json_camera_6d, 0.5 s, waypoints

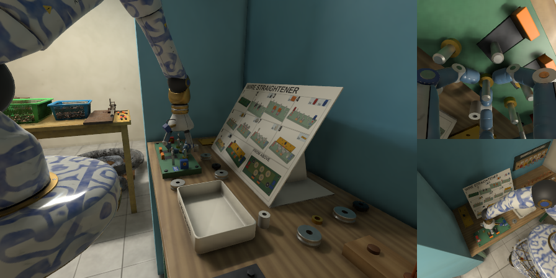R -98 52 733, 0 96 29, -63 -23 74, 20, tips 0 -19 132, 16 8 131, -15 8 132. Base. Camera 280, 1 -96 -29
{"arm": {"position": [-0.098, 0.052, 0.733], "rotation": [-0.775, 0.186, -0.604, -0.632, -0.227, 0.741], "gripper": 0.020, "thumb": [0.000, -0.019, 0.132], "index": [0.016, 0.008, 0.131], "middle": [-0.015, 0.008, 0.132]}, "base": [0.000, 0.000, 0.000]}

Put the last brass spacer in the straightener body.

{"arm": {"position": [-0.098, 0.035, 0.727], "rotation": [-0.775, 0.186, -0.604, -0.632, -0.227, 0.741], "gripper": 0.027, "thumb": [0.000, -0.022, 0.132], "index": [0.018, 0.011, 0.133], "middle": [-0.019, 0.011, 0.132]}, "base": [0.000, 0.000, 0.000]}
